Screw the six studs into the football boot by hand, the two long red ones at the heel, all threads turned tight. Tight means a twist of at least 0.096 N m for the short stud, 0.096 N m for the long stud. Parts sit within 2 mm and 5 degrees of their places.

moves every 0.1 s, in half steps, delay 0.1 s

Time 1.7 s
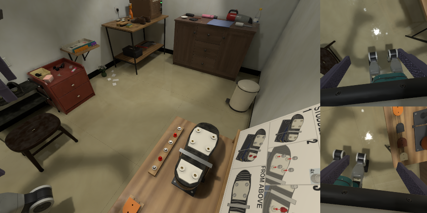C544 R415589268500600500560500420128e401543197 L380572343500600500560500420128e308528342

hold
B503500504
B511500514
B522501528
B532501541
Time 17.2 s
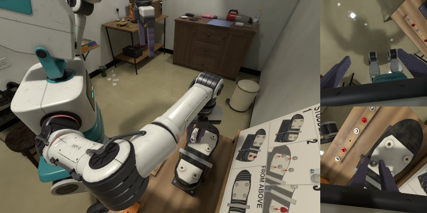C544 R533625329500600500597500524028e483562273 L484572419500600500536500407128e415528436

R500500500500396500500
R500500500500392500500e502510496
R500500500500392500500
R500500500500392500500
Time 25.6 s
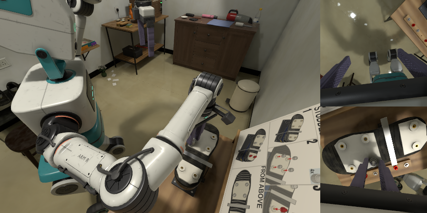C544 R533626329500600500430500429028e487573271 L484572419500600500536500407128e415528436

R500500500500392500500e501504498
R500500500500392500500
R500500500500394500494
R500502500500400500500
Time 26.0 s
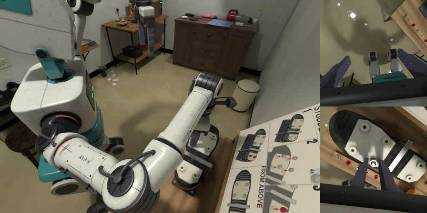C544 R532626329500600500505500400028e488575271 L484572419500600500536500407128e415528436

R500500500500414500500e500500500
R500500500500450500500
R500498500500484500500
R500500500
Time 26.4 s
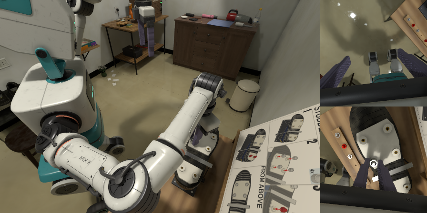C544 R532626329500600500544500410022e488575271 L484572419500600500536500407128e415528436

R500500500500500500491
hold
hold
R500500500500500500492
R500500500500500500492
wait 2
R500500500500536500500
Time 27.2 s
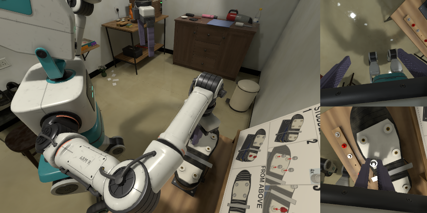C544 R532626329500600500541500409018e488575271 L484572419500600500536500407128e415528436

R500500500500574500500
R500500500500594500500
R500500500500604500500
R500500500499608502500e496486503
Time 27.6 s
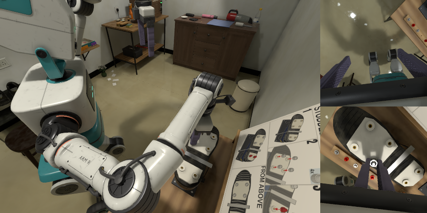C544 R532626329500600500479500402018e488574271 L484572419500600500536500407128e415528436

R500500500499608502500
R500500500500608500500
R500500500498610499500
R500500500499610502500
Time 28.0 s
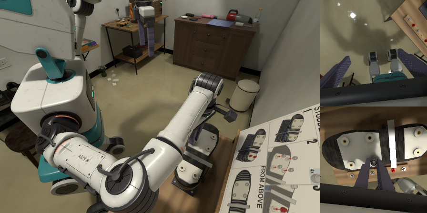C544 R533626329500600500413500451018e487572271 L484572419500600500536500407128e415528436

R500500500500608500500e496488500
R500500500500608500500
R498500499499608502500
R498500499500608500500
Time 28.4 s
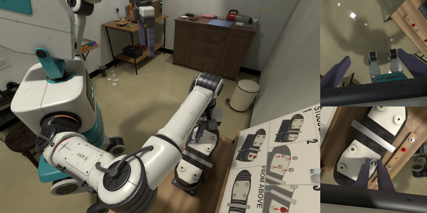C544 R533626329500600500405500531018e487570271 L484572419500600500536500407128e415528436

R498500499500608500500e496490500
R498500499499610502500
R498500499499610502500
R498500499499608502500e495486502
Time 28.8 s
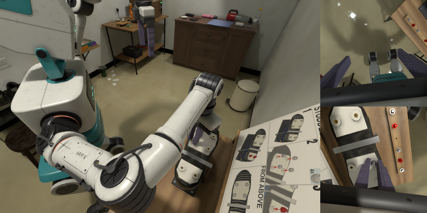C544 R533626329500600500460500592018e486569271 L484572419500600500536500407128e415528436

R498500499500608500500
R498500499500608500500
R498500499499608502500
R498500499499608502500e495484504
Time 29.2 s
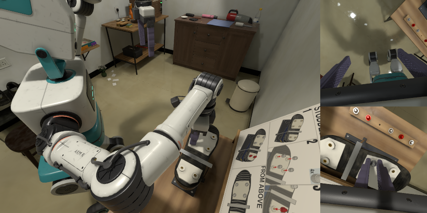C544 R533626329500600500541500591018e485566272 L484572419500600500536500407128e415528436

R497500501500608500500
R497500501499608502500
R497500501499608502500
R499500502500600500500e494486504
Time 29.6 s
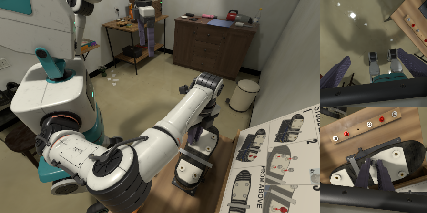C544 R533626329500600500598500522018e484563272 L484572419500600500536500407128e415528436

R499500502500584500510
R500500500500548500500
R500500500500516500500
hold
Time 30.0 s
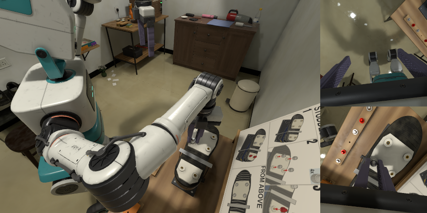C544 R532626329500600500600500491028e483562273 L484572419500600500536500407128e415528436

R500500500500492500500
R500500500500462500500
R500500500500430500500
R500500500500408500500
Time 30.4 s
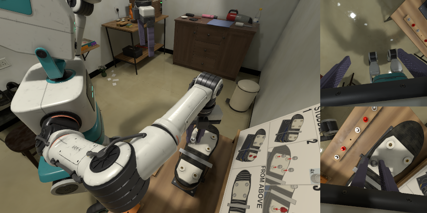C544 R532626329500600500598500519028e484563272 L484572419500600500536500407128e415528436

R500500500500396500500e503508499
R500502500500392500500
R500500500500392500500
R501500498500392500500
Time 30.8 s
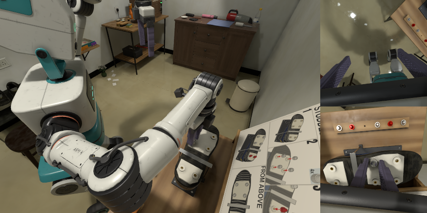C544 R532626329500600500553500585028e485566272 L484572419500600500536500407128e415528436

R500500500500392500500e504508497
R500500500500392500500
R500500500500390500500
R500500500502390501500
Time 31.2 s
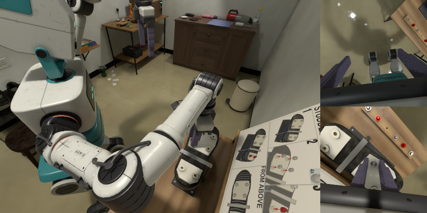C544 R532626329500600500462500593028e486568271 L484572419500600500536500407128e415528436

R500500500502392501500e501506498
R500500500500392500500
R500500500500392500500
R500502500500392500500
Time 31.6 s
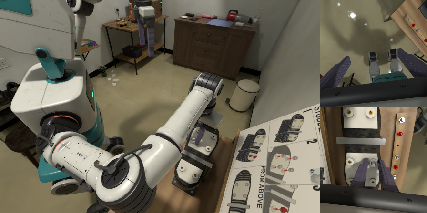C544 R532626329500600500410500544028e486570271 L484572419500600500536500407128e415528436

R502500501501392498500e501506498
R500500500500392500500
R500500500500392500500
R500500500500390500500
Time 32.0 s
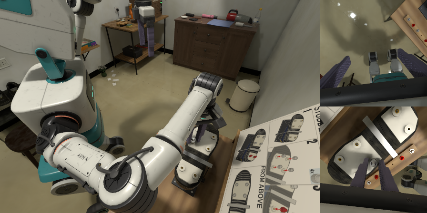C544 R533626329500600500407500463028e487572271 L484572419500600500536500407128e415528436

R500500500500390500500e502502501
R500500500500392500500
R499500502500392500500
R500502500500392500500
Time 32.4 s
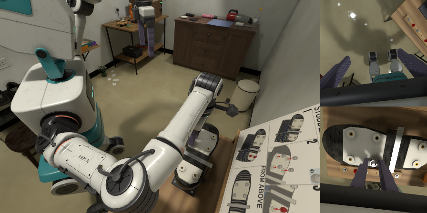C544 R533626329500600500466500406028e488574271 L484572419500600500536500407128e415528436

R500500500500394500494
R500500500500402500500e502502501
R500500500500416500500
R500500500500450500500
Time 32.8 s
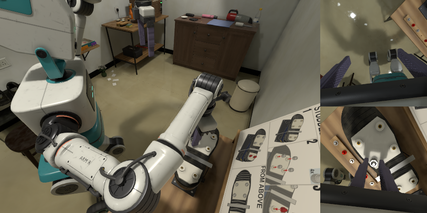C544 R532626329500600500538500408022e488575271 L484572419500600500536500407128e415528436

hold
hold
R500498500500500500491
hold
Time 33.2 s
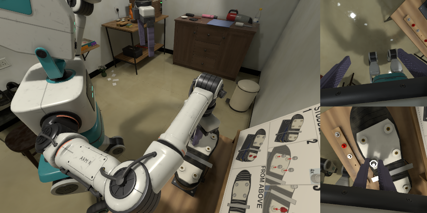C544 R532626329500600500545500411018e488575271 L484572419500600500536500407128e415528436

R500498500500500500492
hold
R500498500500500500492
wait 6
R500496500500536500500
R500496500500574500500
R500498500500594500500e497490501
